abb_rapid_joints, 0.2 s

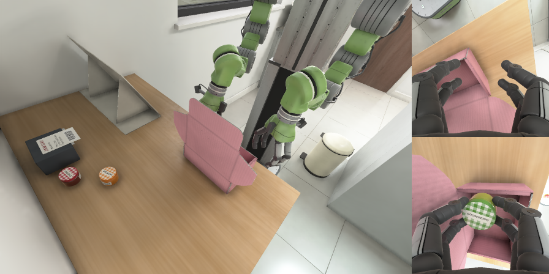R joints -16 -5 53 68 128 128 -26, 553 -87 129, 26 -3 -97, -96 9 -26, 36, tips 19 -25 146, 18 27 146, -18 27 146, -18 -26 145. L joints -7 -10 58 73 115 153 0, 505 148 144, 10 0 -99, 53 85 5, 66, tips 18 41 147, 18 -41 147, -18 -41 147, -18 40 147. Torso joints 737. Base. Camera 981 202 619, -59 -37 -72, -63 77 11
T_ROB_R: MoveAbsJ [-16.2,-5.5,53.4,68.4,128.2,128.1,-26.5], vmax, fine, tool0;
T_ROB_R: g_MoveTo 35.7;
T_ROB_R: Set_thumb [19.2,-25.1,145.6];
T_ROB_R: Set_index [18.4,26.6,145.8];
T_ROB_R: Set_middle [-18.4,27.1,146.1];
T_ROB_R: Set_ring [-18.4,-26.0,145.3];
T_ROB_L: MoveAbsJ [-7.0,-10.1,57.7,73.1,115.2,152.9,0.3], vmax, fine, tool0;
T_ROB_L: g_MoveTo 65.9;
T_ROB_L: Set_thumb [18.3,41.4,146.8];
T_ROB_L: Set_index [18.4,-40.5,146.5];
T_ROB_L: Set_middle [-18.4,-40.8,146.7];
T_ROB_L: Set_ring [-18.4,40.5,146.6];
Set_torso [736.8];
Set_base [0.0,0.0,0.0];

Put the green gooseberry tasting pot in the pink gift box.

T_ROB_R: MoveAbsJ [-19.1,-3.3,45.4,68.5,133.3,119.4,-17.9], vmax, fine, tool0;
T_ROB_R: g_MoveTo 21.0;
T_ROB_R: Set_thumb [18.8,-11.5,141.5];
T_ROB_R: Set_index [18.4,5.0,138.3];
T_ROB_R: Set_middle [-18.4,4.5,138.5];
T_ROB_R: Set_ring [-18.4,-5.1,138.1];
T_ROB_L: g_MoveTo 66.3;
T_ROB_L: Set_thumb [18.3,41.6,146.8];
T_ROB_L: Set_index [18.4,-40.9,146.6];
T_ROB_L: Set_middle [-18.4,-41.3,147.0];
T_ROB_L: Set_ring [-18.4,40.9,146.6];
Set_base [-0.2,0.0,0.0];
